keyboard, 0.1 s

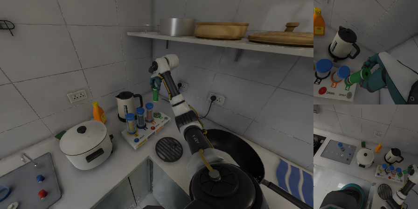R 1 346 657, 0 100 -1, -56 1 83, 27, tips 15 25 124, 24 66 126, 6 67 125, -10 43 56, -22 42 51. Base. Head -45 34. Camera 1465, 1 58 81, 100 -2 0

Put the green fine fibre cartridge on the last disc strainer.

> d3 f18 w12 q1 x14
